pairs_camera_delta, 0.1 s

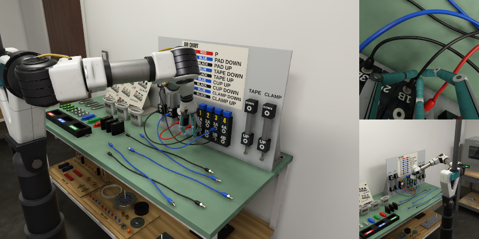R 65 76 1338, 15 83 54, -73 -27 62, 8, tips 0 -10 200, 10 6 201, -8 6 200. Base. Camera 668, 1 -92 -38

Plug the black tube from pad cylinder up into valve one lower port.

position x=+6 y=-5 z=+5 rotation rx=+0.1 ry=+0.0 rz=-0.2 grip=-8 thumb thumb_x=+0 thumb_y=+3 thumb_z=-1 index index_x=-7 index_y=-5 index_z=-1 middle middle_x=+5 middle_y=-5 middle_z=-1 | base forward=+0 left=+0 turn_left=+0.0
